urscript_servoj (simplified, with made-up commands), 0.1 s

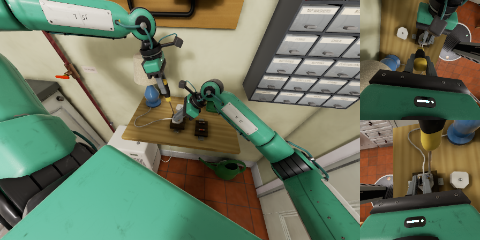R joints 64 -3 -64 91 -98 80 -31, 452 243 919, -26 59 -76, 91 41 0, 13. L joints -19 123 31 122 -54 70 158, 458 300 1056, 8 -19 -98, -90 -43 1, 28. Torso joints 542. Camera 123 41 1331, 58 32 -75, 49 -87 0
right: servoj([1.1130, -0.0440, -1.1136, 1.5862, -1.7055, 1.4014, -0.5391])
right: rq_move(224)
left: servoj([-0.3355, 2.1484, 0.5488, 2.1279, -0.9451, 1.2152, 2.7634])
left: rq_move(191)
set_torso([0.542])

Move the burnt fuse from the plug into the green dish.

right: servoj([1.1086, -0.0412, -1.1164, 1.5860, -1.7073, 1.3981, -0.5432])
left: servoj([-0.3440, 2.1503, 0.5466, 2.1291, -0.9485, 1.2047, 2.7634])
left: rq_move(255)
